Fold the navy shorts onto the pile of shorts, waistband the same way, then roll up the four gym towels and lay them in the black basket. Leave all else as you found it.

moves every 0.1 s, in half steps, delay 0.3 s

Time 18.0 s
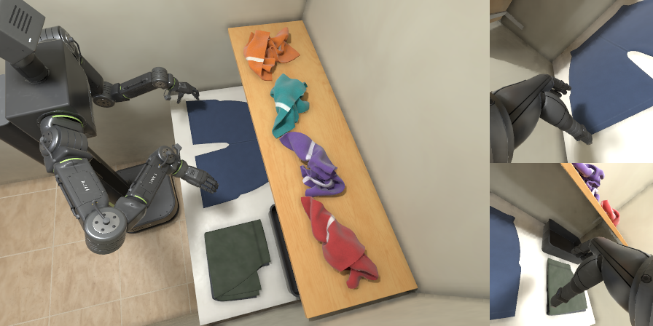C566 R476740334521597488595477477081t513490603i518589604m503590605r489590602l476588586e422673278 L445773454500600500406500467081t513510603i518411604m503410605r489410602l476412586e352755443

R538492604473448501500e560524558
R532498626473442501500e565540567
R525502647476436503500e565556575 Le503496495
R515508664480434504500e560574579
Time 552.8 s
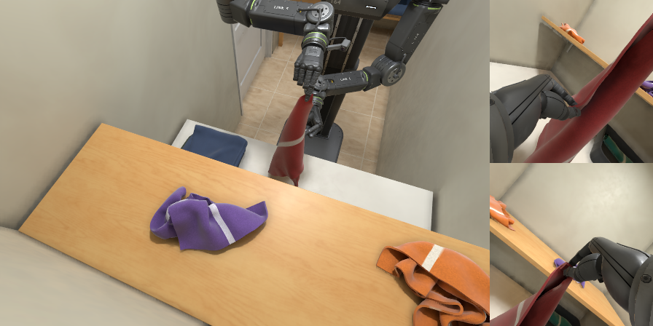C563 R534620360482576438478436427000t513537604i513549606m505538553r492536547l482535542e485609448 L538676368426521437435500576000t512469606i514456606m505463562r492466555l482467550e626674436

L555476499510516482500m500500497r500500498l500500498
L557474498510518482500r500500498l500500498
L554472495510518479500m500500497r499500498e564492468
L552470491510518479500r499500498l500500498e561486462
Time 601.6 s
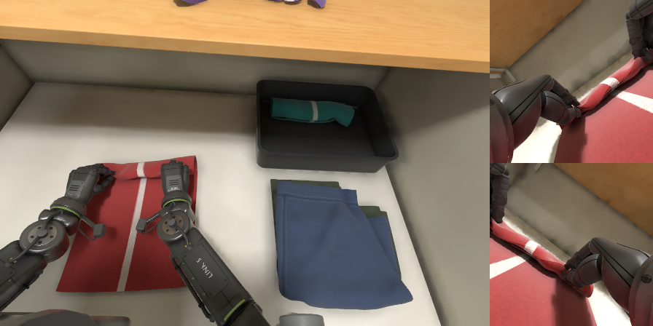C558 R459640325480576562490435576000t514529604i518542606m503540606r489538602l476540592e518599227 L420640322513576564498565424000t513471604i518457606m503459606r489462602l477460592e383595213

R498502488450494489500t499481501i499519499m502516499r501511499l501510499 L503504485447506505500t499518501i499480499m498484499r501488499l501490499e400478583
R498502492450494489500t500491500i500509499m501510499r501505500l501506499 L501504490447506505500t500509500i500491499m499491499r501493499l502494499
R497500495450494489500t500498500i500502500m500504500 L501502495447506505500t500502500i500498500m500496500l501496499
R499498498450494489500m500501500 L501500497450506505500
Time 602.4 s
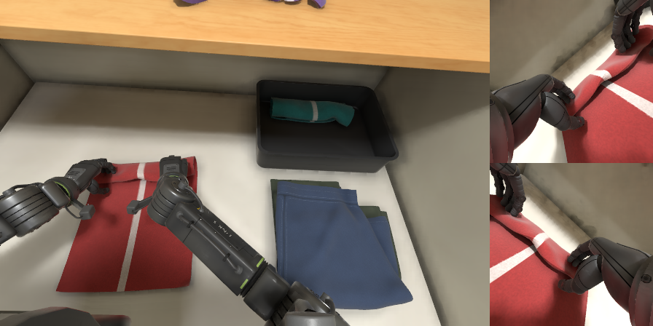C558 R460641321487597519482479596036t513515605i518564606m503563605r489563603l476565592e527596242 L421641318510597520492521403037t512485605i517436606m503436605r489436602l477436592e364591231

R499470507485498497500 L501470506485502502500i500501499
R500464516487498498500e500488544 L500464516487502501500m500501500
R499462526487498498500e498484554 L500462528487502501500
R497466539487500498500e493482560 L498466540487500501500
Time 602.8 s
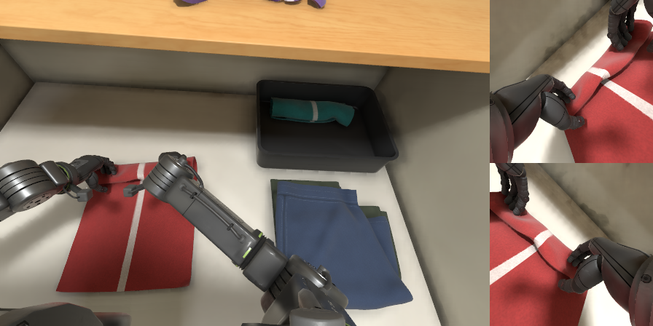C558 R460640321491600500479498598036t513515605i518563605m504563605r489563603l476565592e527595250 L421640317509600501490501401036t512485605i517436606m503436605r489436602l477435592e362589240

R497472548487500498500e483482558 L497472548487500501500
R496480546489500497500 L496480546489500501500
R498484538492498498500 L498486538
R499490523 L499492523496500500500
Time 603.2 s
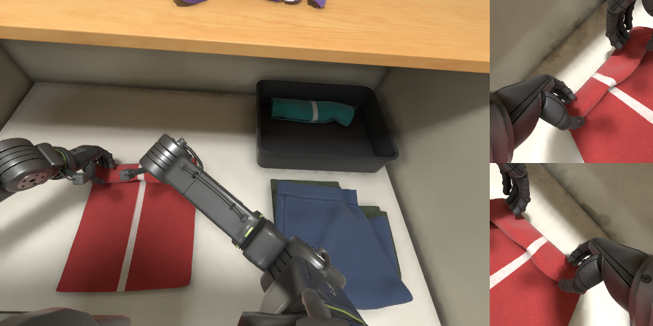C558 R459634324492599492478506597036t513515605i518563605m504563605r489563603l476565592e527593257 L421634321508599493489494401035t512485605i517437605m503437605r489436602l477435592e362588246

R500494512497500499500
hold
hold
hold
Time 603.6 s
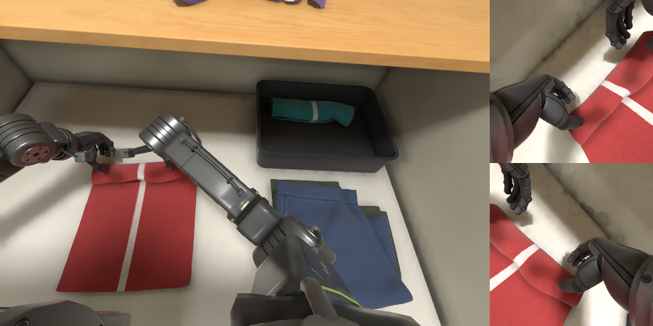C558 R459632331494599487478512597036t513515605i518563605m504563605r489563603l476565592e524591264 L420632328508599488489489401035t512485605i517437605m503437605r489436602l477435592e363588253

R502500499 L500498500
R501500502 L501498502 B499500500
R503500505 L500498504 B497500500
R502498508 L502500508 B496500500
R501498511 L501498511 B494500500
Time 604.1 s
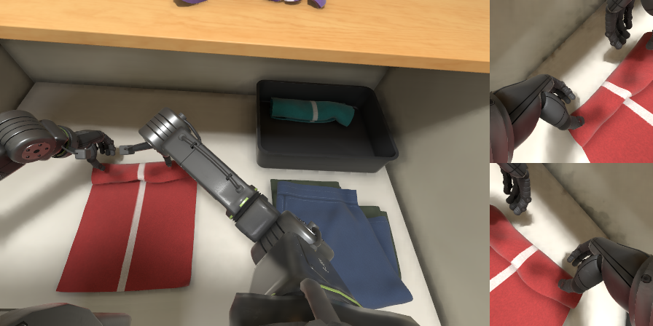C558 R459631332494599486478512597036t513515605i518563605m504563605r489563603l476565592e523591265 L420632328508599487489488401035t512485605i517437605m503437605r489436602l477435592e364588254

R500498516 L502498515 B492500500
R500498521 L500498521 B491500500
R499498523 L499498523 B490500500
R501498527 L500500528 B488500500
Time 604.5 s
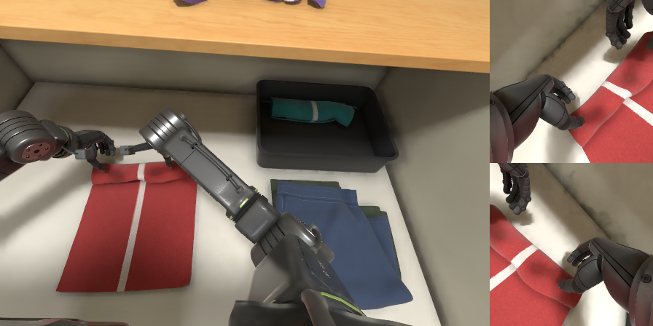C558 R459632332494599486478512597036t513515605i518563605m504563605r489563603l476565592e523590264 L420632328508599487489488401035t512485605i517437605m503437605r489436602l477435592e364588253

R502500531 L502498531 B486500500
R503498533 L502498531 B486500500
R501498534 L501498534 B485500500
R501498538 L501498538 B484500499
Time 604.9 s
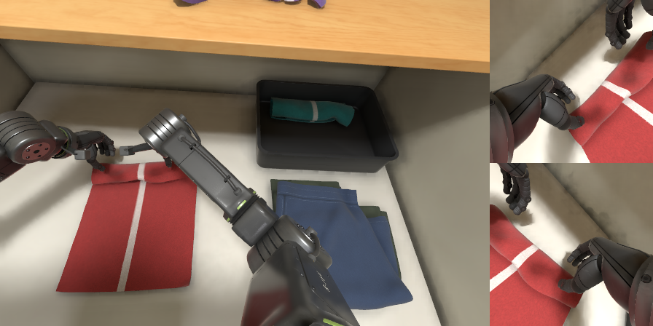C558 R459632331494599486478512597036t513515605i518563605m504563605r489563603l476565592e522589262 L420632328508599487489488401035t512485605i517437605m503437605r489436602l477435592e365587252

R500498541 L500500541 B483500499
R502498540 L500498541 B483500500
R501498543 L500498541 B483500500
R500498541 L501498543 B483500500
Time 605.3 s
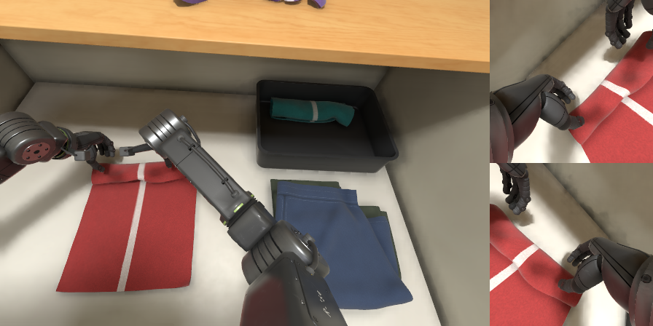C558 R459632331494599486478512597036t513515605i518563605m504563605r489563603l476565592e519588259 L420632327508599487489488401035t512485605i517437605m503437605r489436602l477435592e368587250

R501498543 L501498543 B483500500
R500498541 L501498543 B483500500
R500496541 L500496541 B483500500
R501498538 L502498540 B484500500
